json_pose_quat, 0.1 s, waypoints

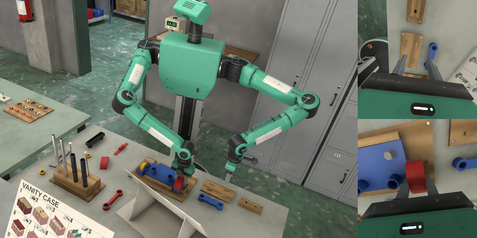R 490 110 65, 1 -1 -100, 21 98 -1, 37. L 466 340 151, 0 0 -100, 98 -22 0, 50. Base. Camera 1537 269 1141, -82 -16 -55, -26 96 10
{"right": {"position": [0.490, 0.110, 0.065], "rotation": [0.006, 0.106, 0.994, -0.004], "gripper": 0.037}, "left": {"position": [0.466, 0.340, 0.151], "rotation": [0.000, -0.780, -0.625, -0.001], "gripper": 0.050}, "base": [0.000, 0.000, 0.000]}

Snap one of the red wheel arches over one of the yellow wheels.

{"right": {"position": [0.489, 0.109, 0.067], "rotation": [0.005, 0.111, 0.994, -0.005], "gripper": 0.027}, "left": {"position": [0.466, 0.341, 0.152], "rotation": [-0.001, -0.780, -0.626, -0.001], "gripper": 0.049}}
